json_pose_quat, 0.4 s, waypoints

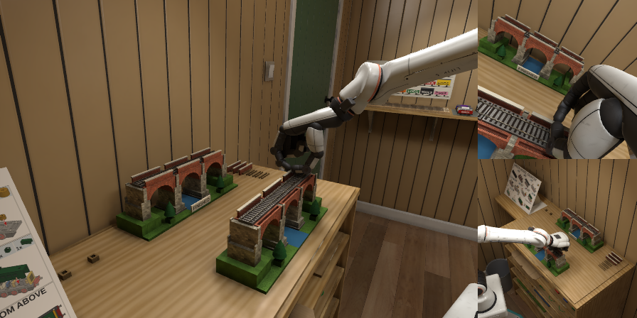R 574 88 132, 5 17 -98, 95 29 10, 0, tips 24 56 154, 26 77 157, 10 64 90, -14 61 79, -31 59 72. Base. Camera 72 667 417, 74 -59 -32, -62 -78 2
{"arm": {"position": [0.574, 0.088, 0.132], "rotation": [0.030, -0.590, -0.802, -0.083], "gripper": 0.000, "thumb": [0.024, 0.056, 0.154], "index": [0.026, 0.077, 0.157], "middle": [0.010, 0.064, 0.090], "ring": [-0.014, 0.061, 0.079], "little": [-0.031, 0.059, 0.072]}, "base": [0.000, 0.000, 0.000]}

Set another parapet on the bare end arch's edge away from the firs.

{"arm": {"rotation": [0.029, -0.590, -0.802, -0.083], "thumb": [0.024, 0.055, 0.154], "index": [0.026, 0.078, 0.157], "ring": [-0.015, 0.061, 0.080]}}
